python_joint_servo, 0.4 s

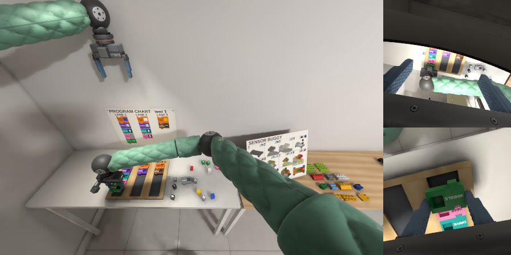R joints 67 -12 -100 86 -113 79 101, 494 425 55, 0 9 -100, 0 100 9, 57. L joints 121 55 -104 100 109 -98 45, 756 351 575, 0 0 -100, 0 -100 0, 110. Torso joints 750. Camera 150 8 760, 77 0 -63, 0 -100 1
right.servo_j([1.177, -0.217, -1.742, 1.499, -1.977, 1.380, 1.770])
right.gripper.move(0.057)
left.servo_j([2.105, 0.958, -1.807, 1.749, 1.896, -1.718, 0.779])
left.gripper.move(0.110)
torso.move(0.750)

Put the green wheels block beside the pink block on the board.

right.servo_j([1.165, -0.214, -1.756, 1.491, -1.997, 1.360, 1.768])
right.gripper.move(0.047)
